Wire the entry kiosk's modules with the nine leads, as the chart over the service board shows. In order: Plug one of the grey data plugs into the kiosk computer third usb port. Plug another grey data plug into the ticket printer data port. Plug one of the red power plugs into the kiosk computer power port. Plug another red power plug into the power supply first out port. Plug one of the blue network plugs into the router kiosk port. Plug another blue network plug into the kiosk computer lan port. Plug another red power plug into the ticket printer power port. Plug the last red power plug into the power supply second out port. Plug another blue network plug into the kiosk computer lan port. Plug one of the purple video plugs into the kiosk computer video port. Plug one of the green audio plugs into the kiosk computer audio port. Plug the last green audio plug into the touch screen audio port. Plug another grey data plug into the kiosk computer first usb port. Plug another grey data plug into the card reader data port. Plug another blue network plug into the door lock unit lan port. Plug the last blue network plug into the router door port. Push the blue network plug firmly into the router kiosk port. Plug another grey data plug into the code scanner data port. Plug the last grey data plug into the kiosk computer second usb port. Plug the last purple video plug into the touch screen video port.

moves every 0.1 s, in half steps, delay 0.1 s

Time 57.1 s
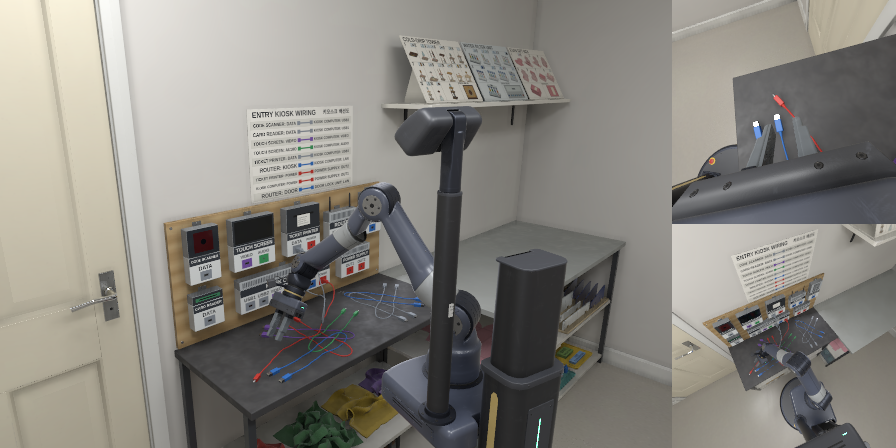C516 R448682573465582454421501561027e523579572

R464554454501448502500
R484556476501458502500
R496544491498472501500
R503522497498486501500
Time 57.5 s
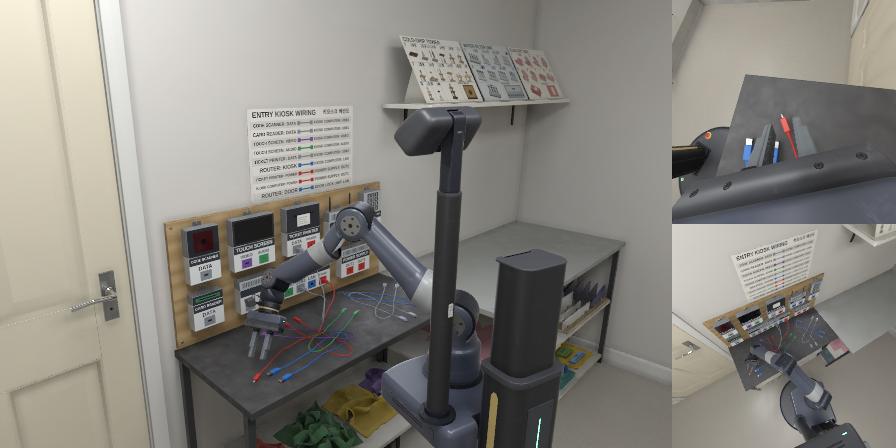C516 R441693565483582445405500531027e511591572

R504506498
hold
hold
hold
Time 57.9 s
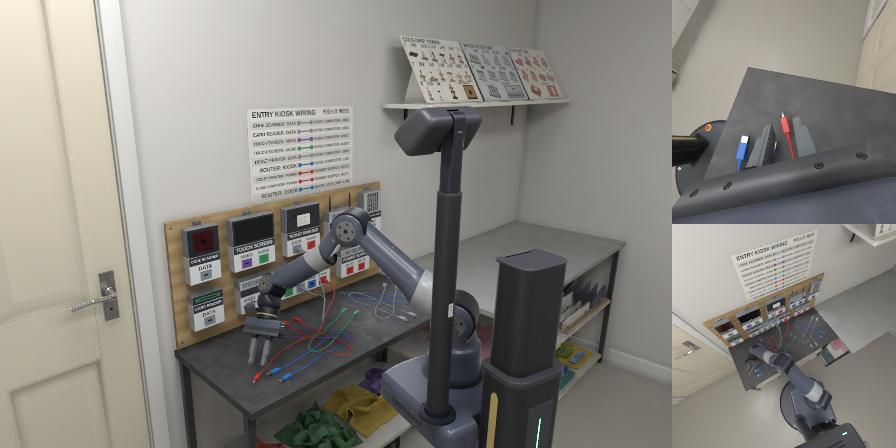C516 R441695564484581444404500527027e510592573

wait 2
R500510496503500501500
R501524491
R502536488502500499500
R501538491
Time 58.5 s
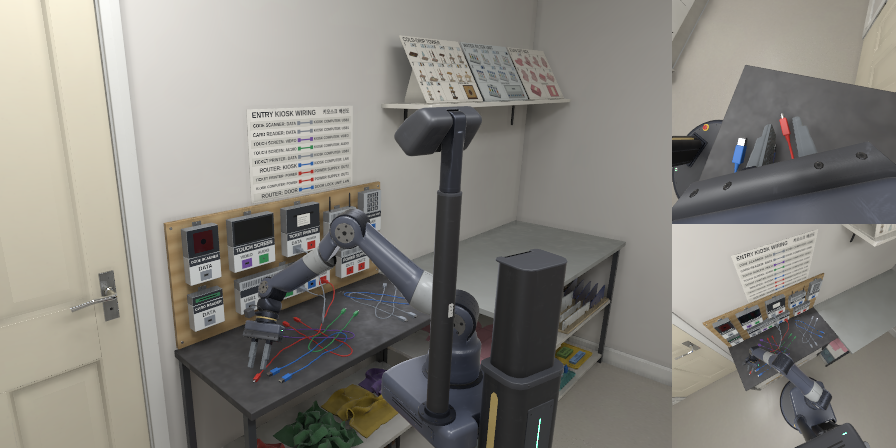C516 R441700563484582445404500527027e509594572

R501530493
R502518495
hold
R502500499
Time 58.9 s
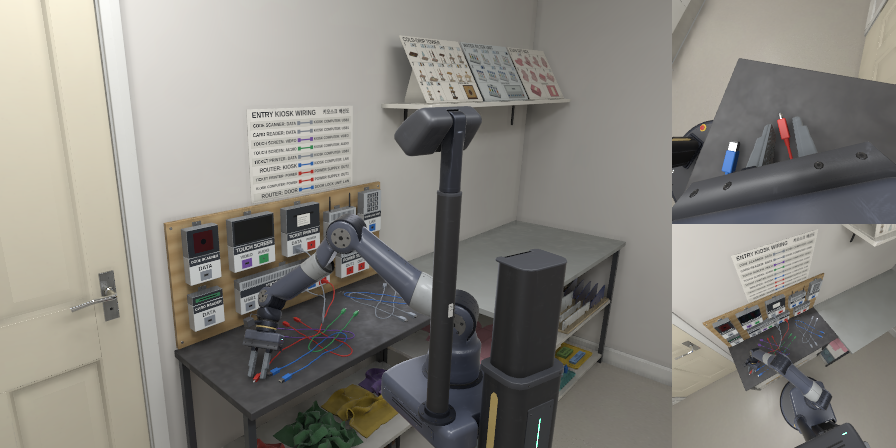C516 R441705562485582445404500527027e507597572

R503498501500500500472
hold
hold
hold
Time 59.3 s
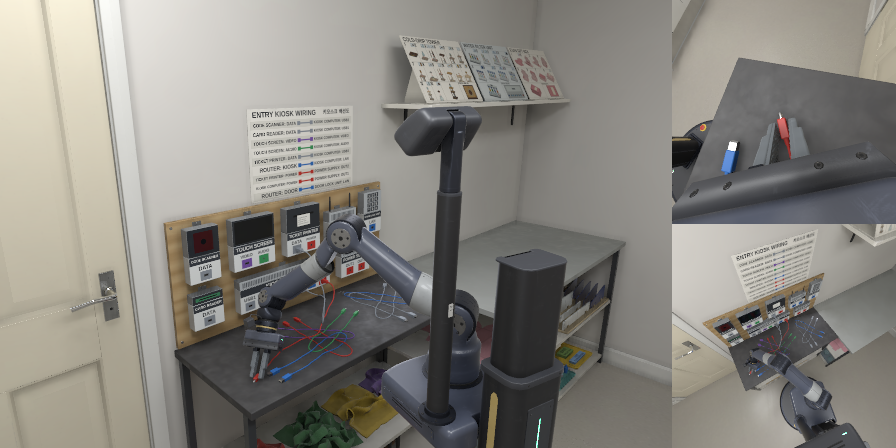C516 R441705562485582445404500527011e507597572

hold
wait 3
R502476499
R506450504498502501500
R524424523498512501500
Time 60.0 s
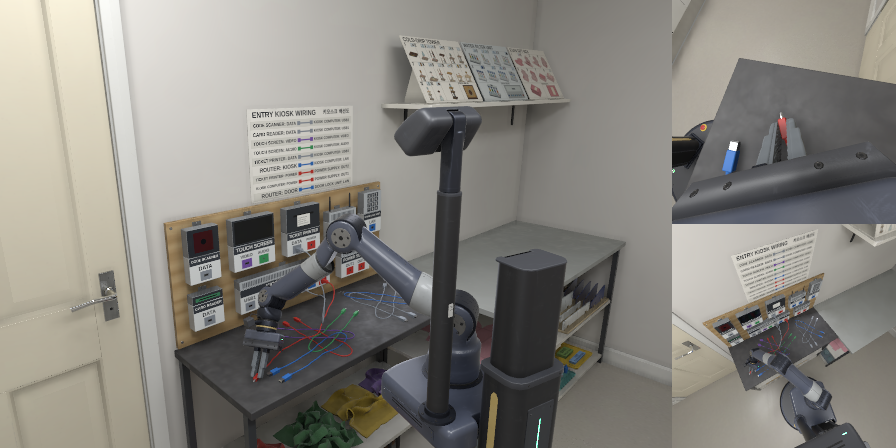C516 R441701562484582445404500527010e509594572

R544416545498522501500
R565436569500534500500
R578464585500542500500
R585480593500546500500
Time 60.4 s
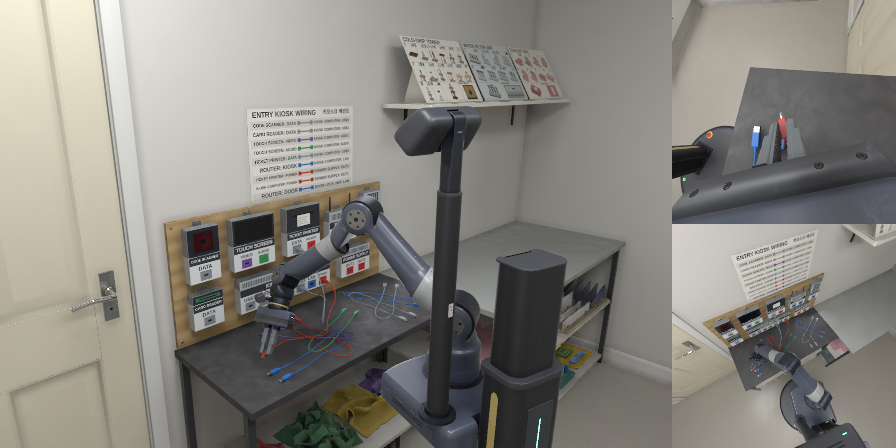C516 R452687573473582449411500546010e524580576

R586486595500548500500
R587488596500548500500
R587488596500546500500
R589488598499548498500
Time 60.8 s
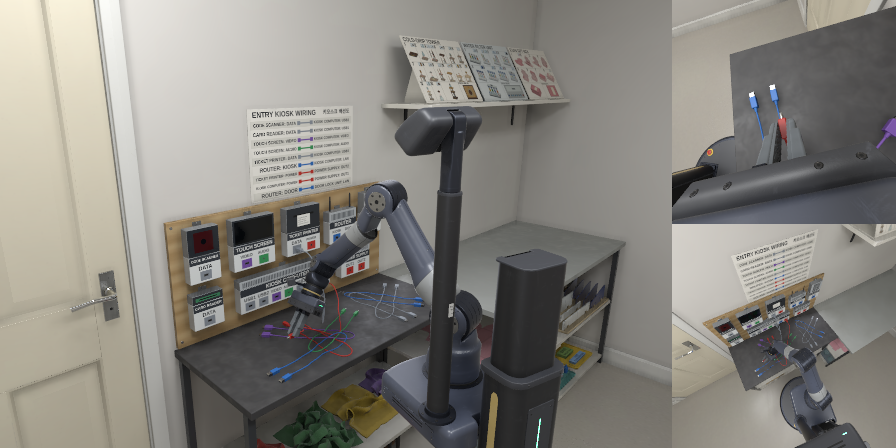C516 R470684594456581461433500574010e540572581

R589488596499548498500
R589488596500546500500
R589488598502546499500
R589488598501548497500
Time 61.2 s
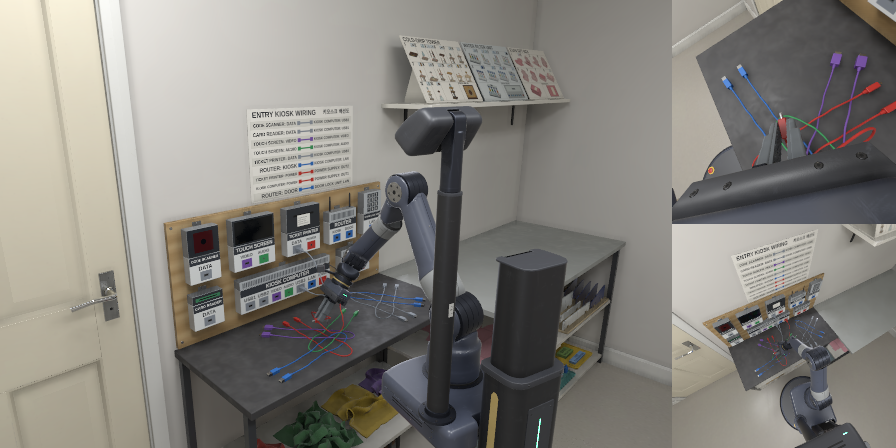C516 R490682614446581478463500593010e553567584

R589488598500548500500
R592488599500548500500
R593488600500548500500
R592488599500548500500
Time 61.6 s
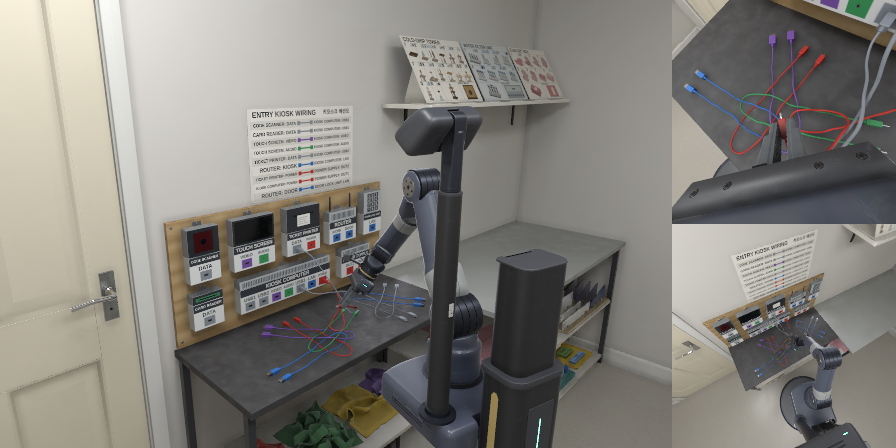C516 R510679635442581499499501600010e564566586

R592488599502548499500
R592488599501548497500
R593488600499548498500
R592488599500548500500
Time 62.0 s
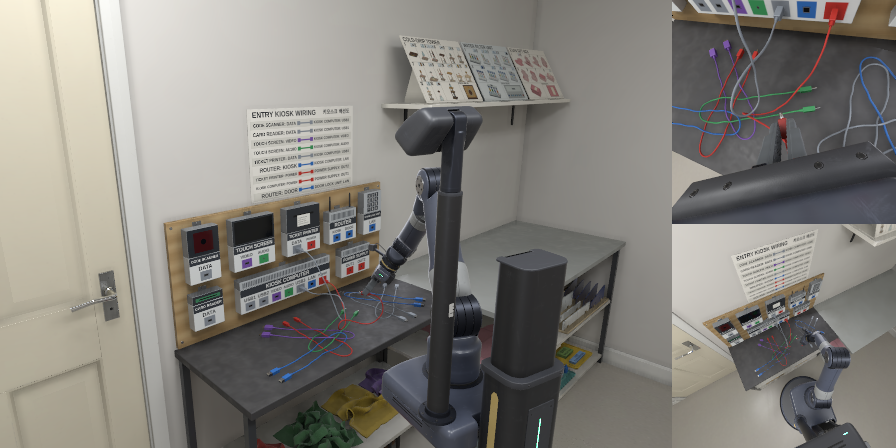C516 R530677656445581519534501594010e572566590

R590488599502548499500
R576490607502546499500
R549496616500542500500
R501506618500530500500
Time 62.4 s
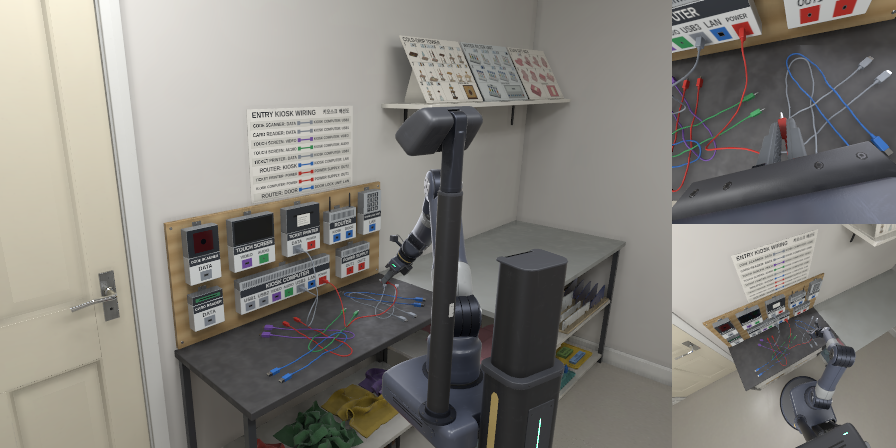C516 R548675679455581537564501577010e577570596

R455514613502516499500
R423518603502506499500
R410518593
R407522590
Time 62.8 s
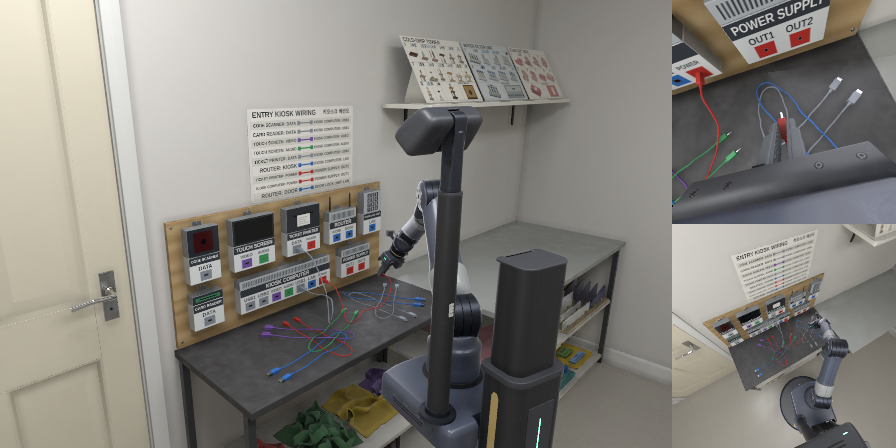C516 R538678702460582541572501569010e569583611

R415524582
R432526562
R452522541
R473512519501500502500
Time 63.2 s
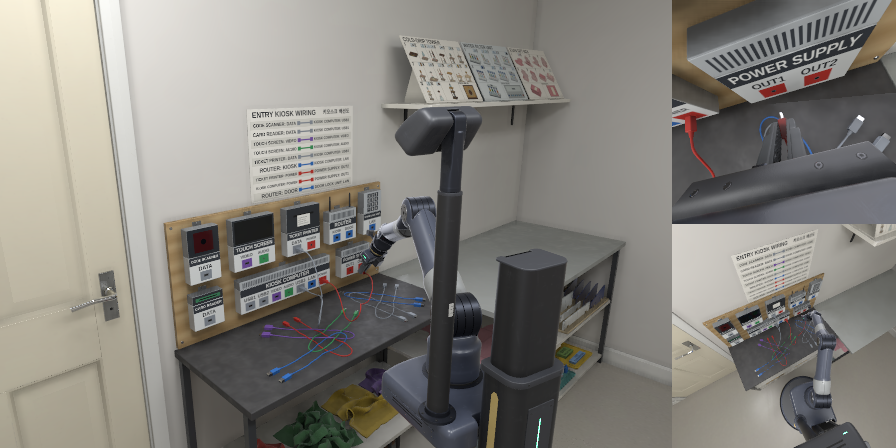C516 R523684718460582541572500569010e562598621

hold
hold
hold
hold
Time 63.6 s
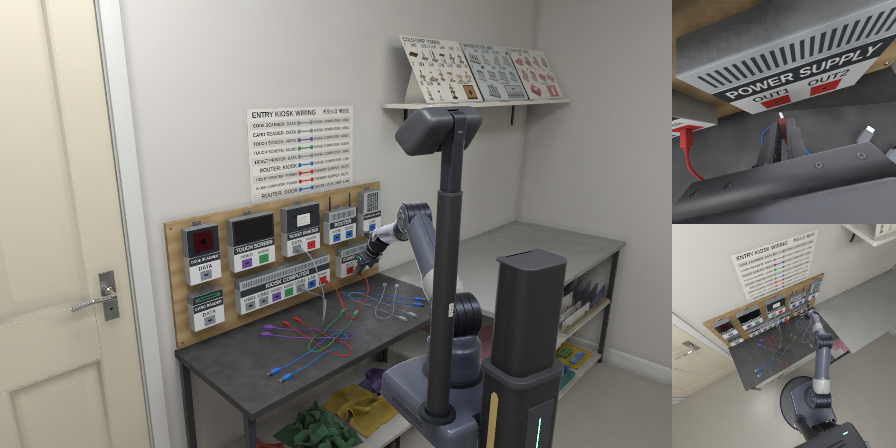C516 R521685720459581542572501569010e561599621

hold
hold
hold
hold
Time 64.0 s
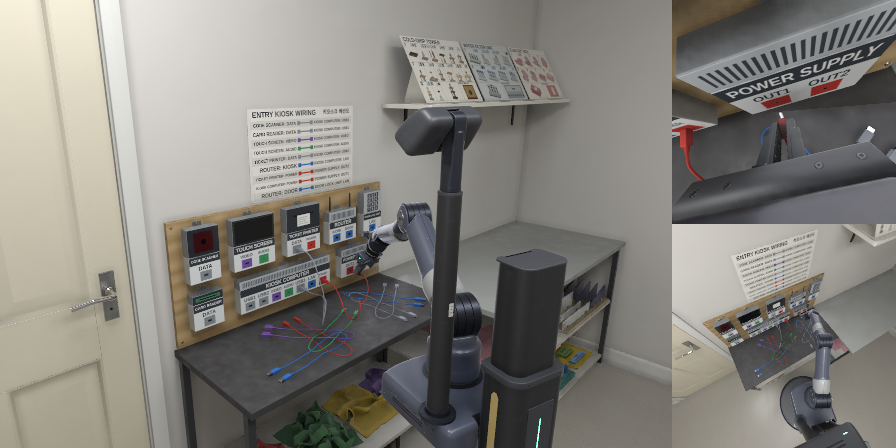C516 R521685720459581542572501569010e561599621

hold
R498498501
R494496502502500499500
R493496503
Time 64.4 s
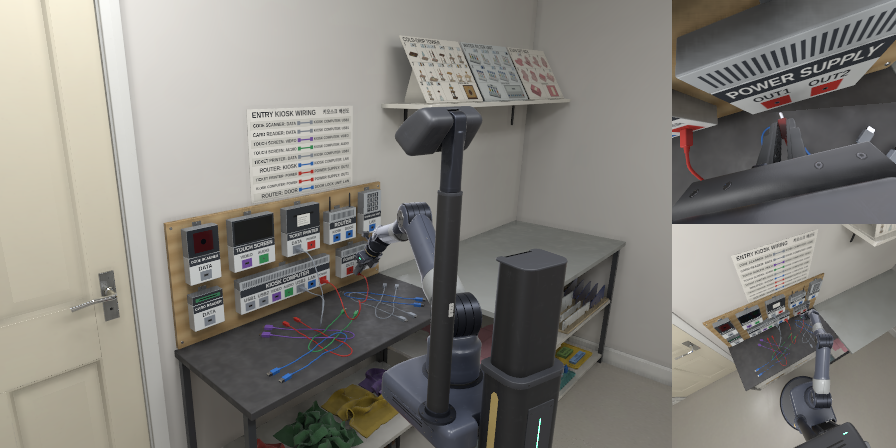C516 R521685720460581542572501569010e561599622

R491496506
R492498507
R492498507
R491498506
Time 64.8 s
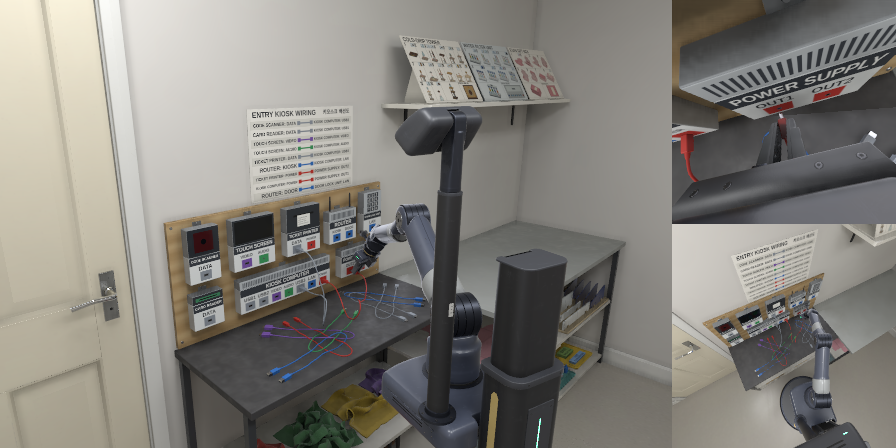C516 R519685722460581542572500569010e560601622

R491496506
R494498507
R490498508
R489498509
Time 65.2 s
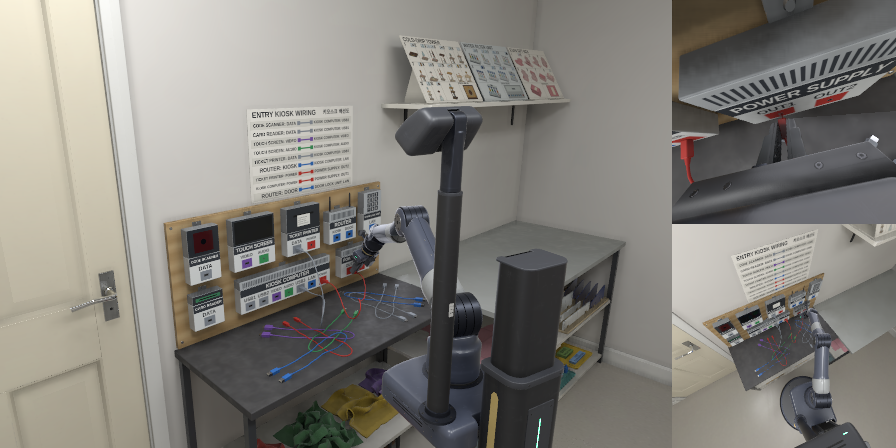C516 R518685723460582542572500569010e559603623

R487498512
R486498512
R484498515
R486498514503500501500
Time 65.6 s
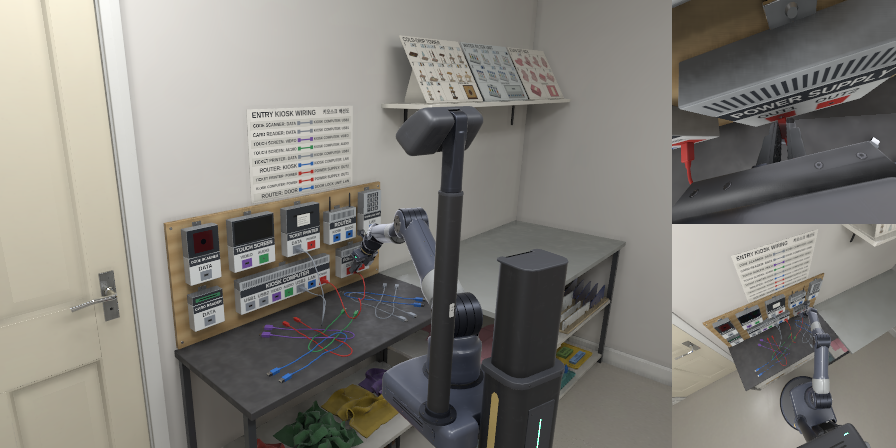C516 R516685724461582541572500569010e558605624

R483498516
R480498519
R498500501503500501500
hold
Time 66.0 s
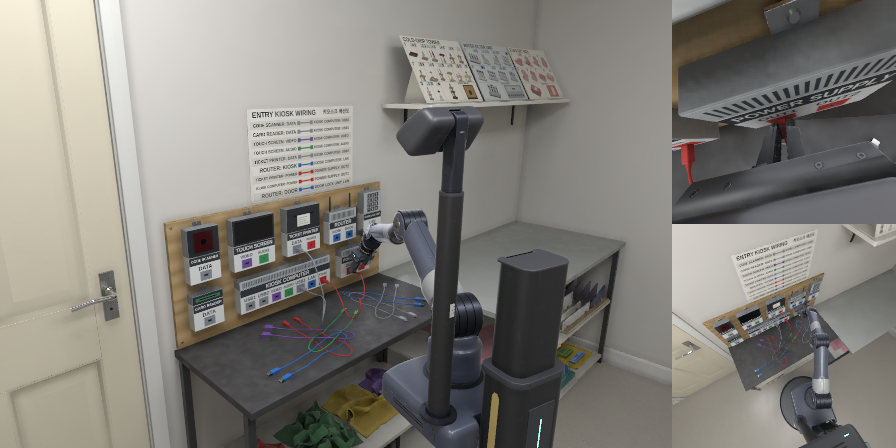C516 R516685724462583540572500569010e558605624

hold
hold
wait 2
R499500498503500503500
R501500497
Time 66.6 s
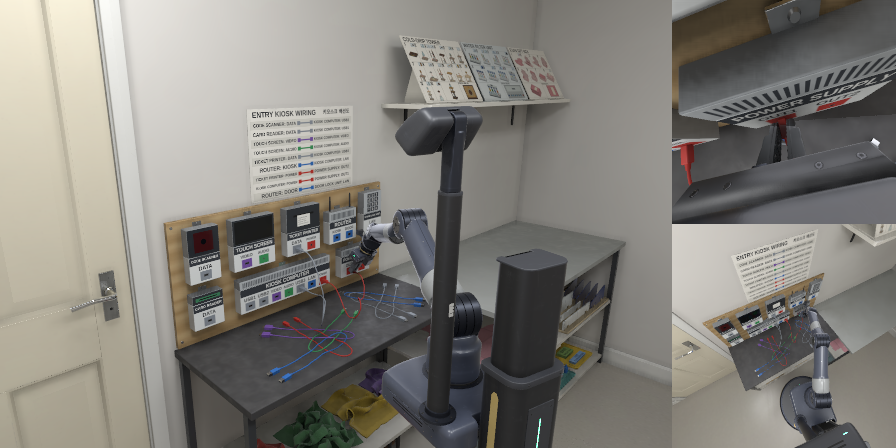C516 R516685724461583541572500569010e558604624

hold
hold
R500498496500500500511
hold
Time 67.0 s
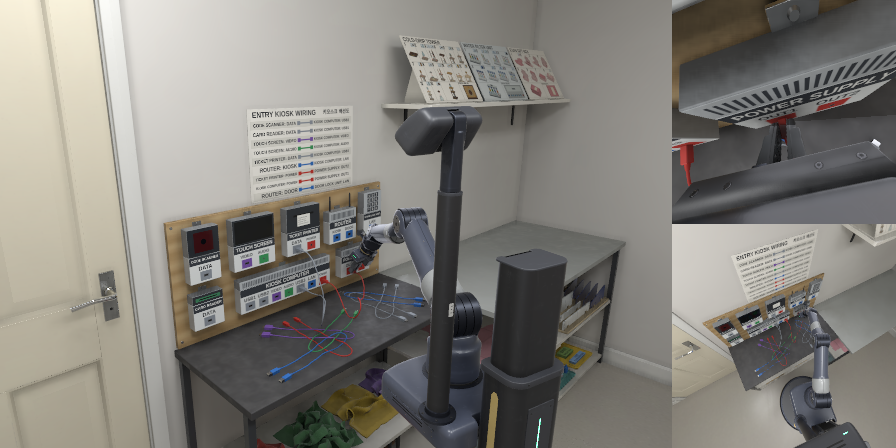C516 R516685724461582542573500569010e559604624

R501498497
hold
hold
hold
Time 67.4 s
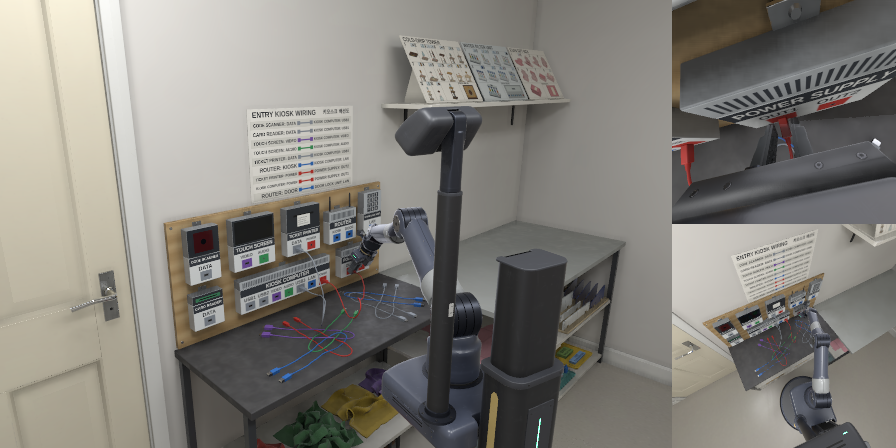C516 R516685724461582542573500569021e559604623

R515492483501500502496
R532486468501498502500
R554480446501496502500
R568482429500492500500
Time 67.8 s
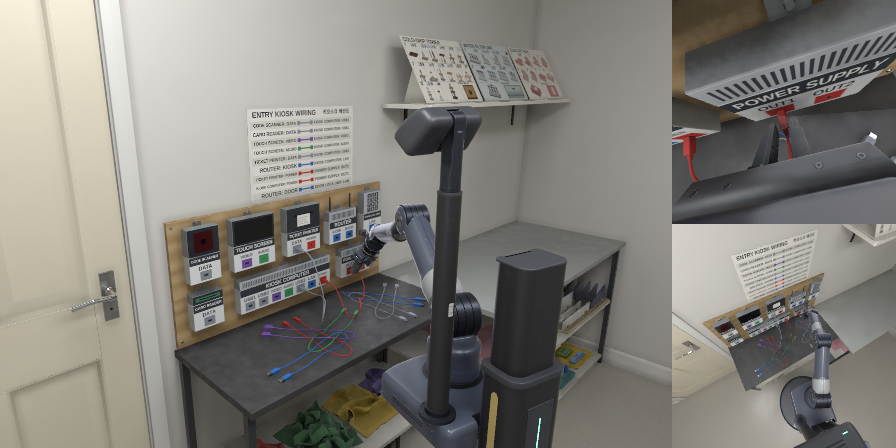C516 R521683719459581542572500570017e562595619

R581486417499486498500
R581494413497480497500
R580500411497478497500
R577500408498476496500
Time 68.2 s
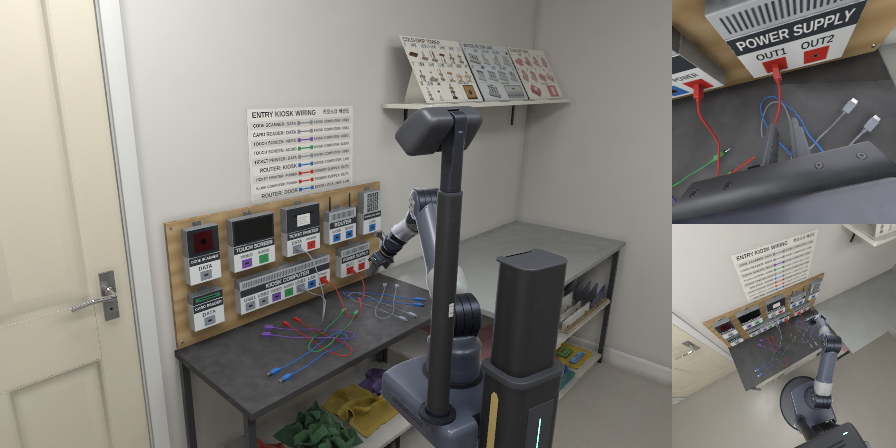C516 R538681701456582537564500577017e572582610

R562500397498470496500
R538502387497462497500
R498502384496456495500
R460502387498452494500
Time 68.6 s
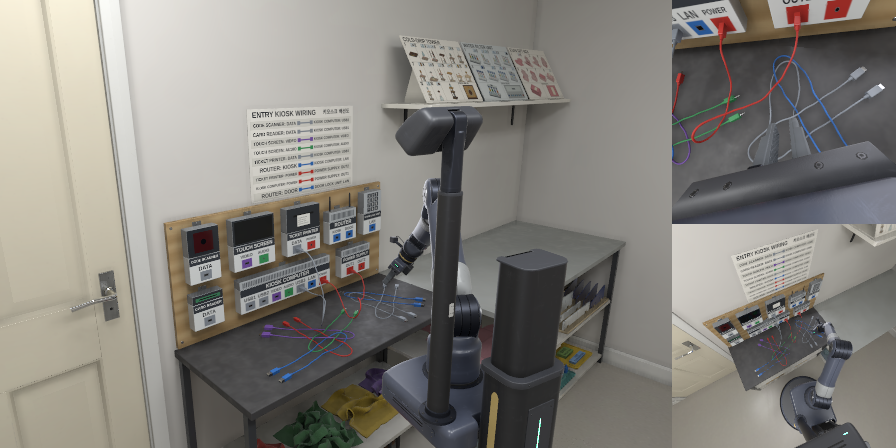C516 R548681679450583524544500590017e578574601

R433502393498452494500
R422502398498454494500
R417502402498454494500
R417502402500454494500
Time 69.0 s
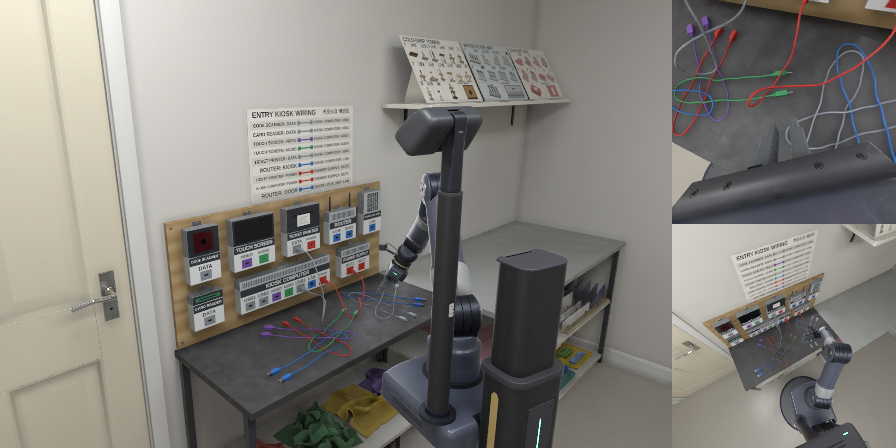C516 R534681656449586506511499599017e571570594

R420502403500456496500
R423502406500456496500
R422502404500454496500
R422502404500456496500
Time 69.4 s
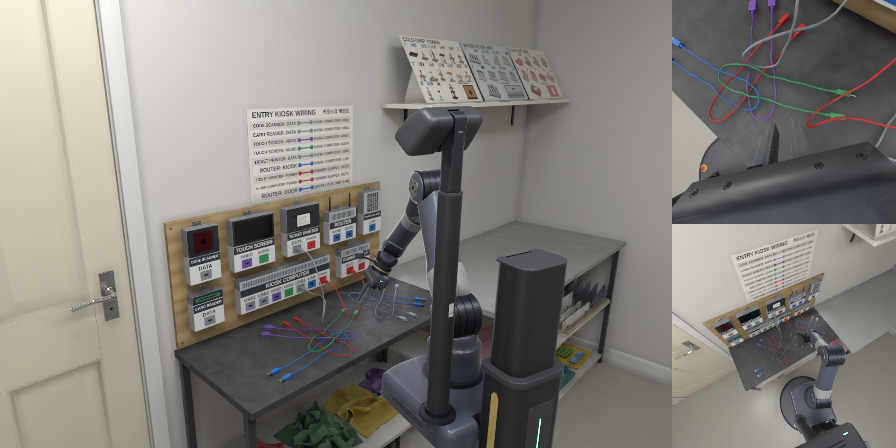C516 R516682636453588490477499597017e562567588

R428510408500454496500
R434520417501450497500
R451540438503450497500
R469556456503452497500
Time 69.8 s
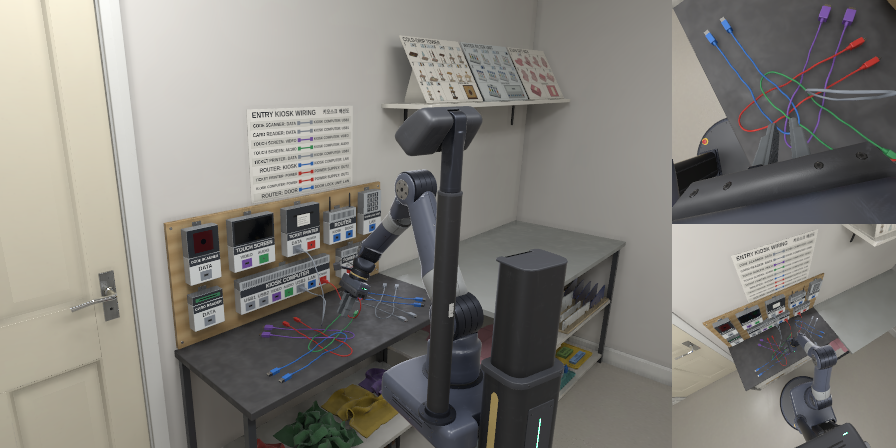C516 R501686617463589475444499583017e551569586

R486554477503462497500
R496540491502476499500
R501522497500488500500
R502506499500496500500
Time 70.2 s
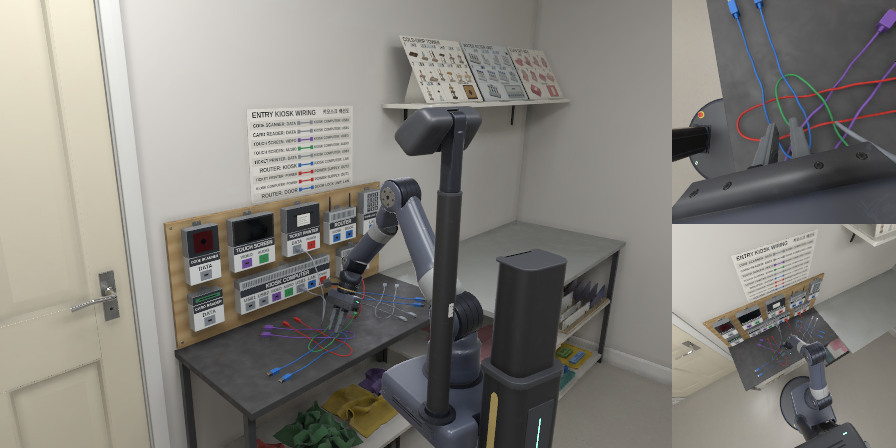C516 R498696613471590468425500567017e544575591

hold
hold
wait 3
R497506499500494500500
R492514497500486500500
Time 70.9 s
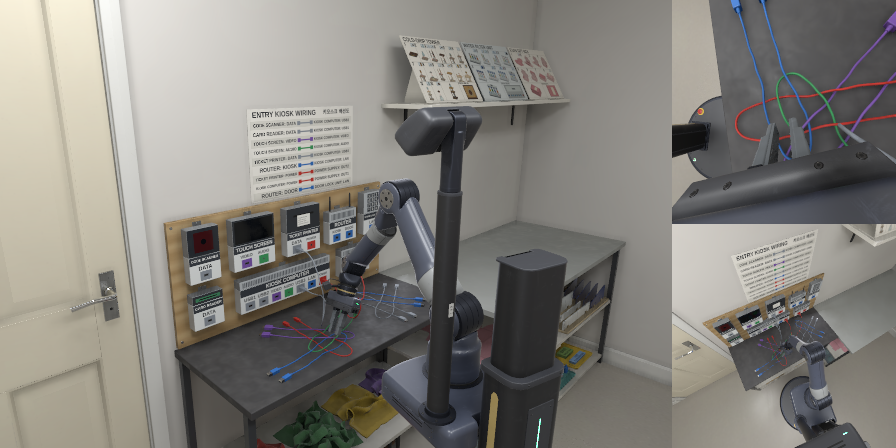C516 R498697613472591468424500566017e544576592

R488530492500484500500
R487540488502486499500
R489534489500490500500
R494520491500496500500
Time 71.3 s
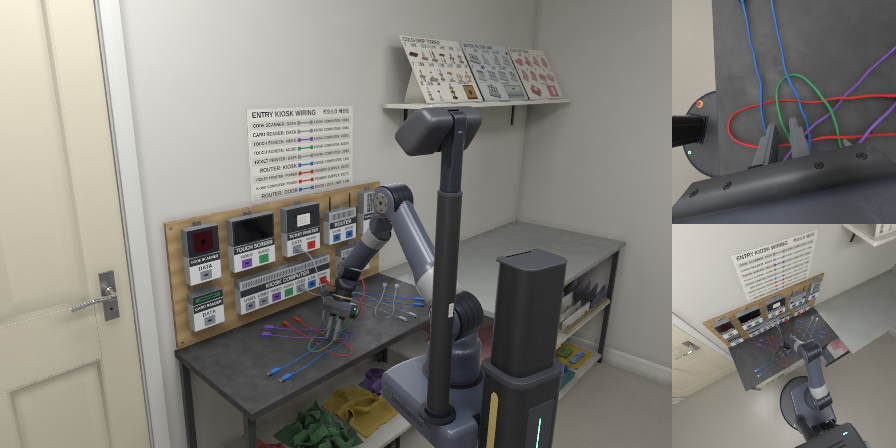C516 R495703611476591465418500557017e539581595

R498508496
R501502497
R501502497500500500482
hold
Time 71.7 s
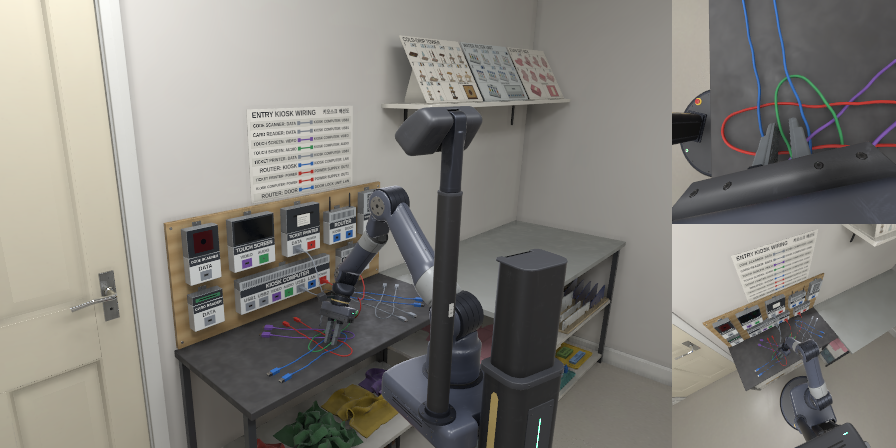C516 R494705611476591465417500556017e538581595

hold
hold
hold
hold
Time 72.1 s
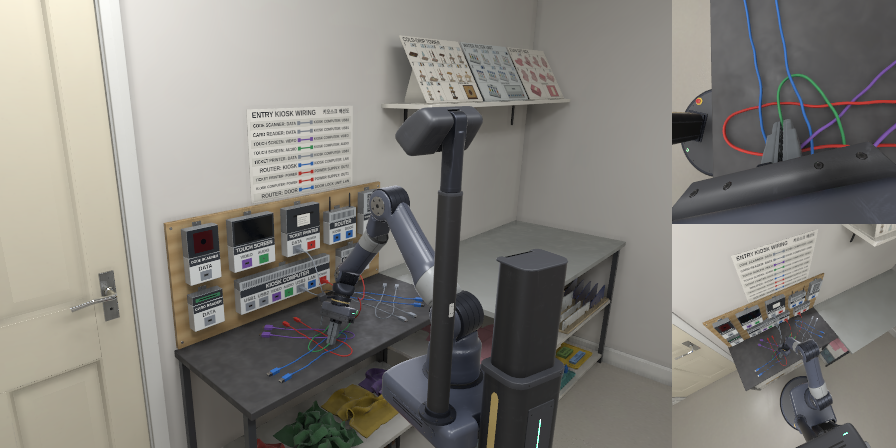C516 R495705611477591465417500556002e538581595

hold
hold
R499482503
R497458503500502504500
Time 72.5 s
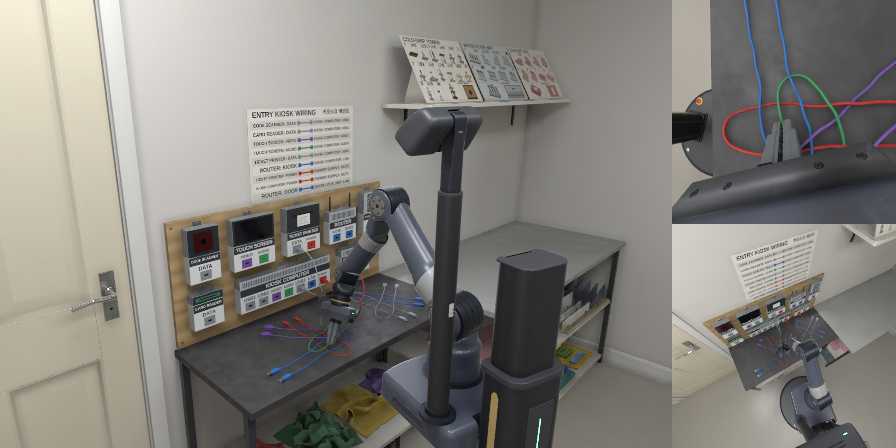C516 R494704611477591465417500556002e538580594

R488434498499506503500
R477422492500508500500
R471414492500510500500
R471414497500514500500
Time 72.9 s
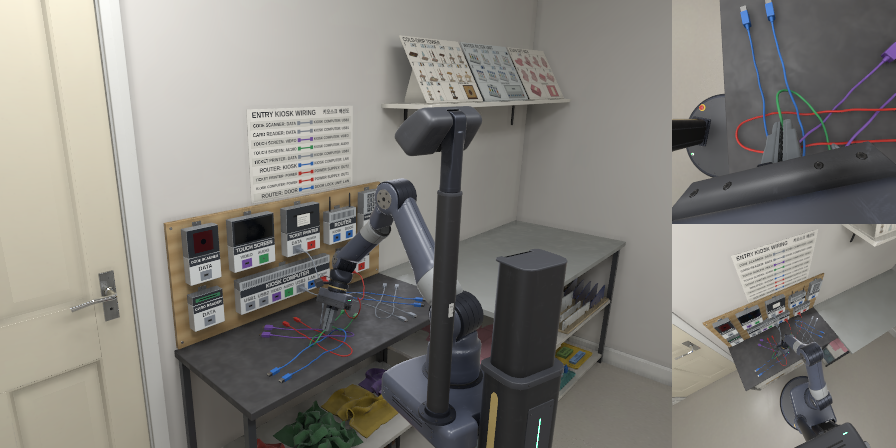C516 R490688610474591467421499561002e543573586

R471416499498514501500
R471414499498516501500
R473414498498518501500
R477414496500518500500
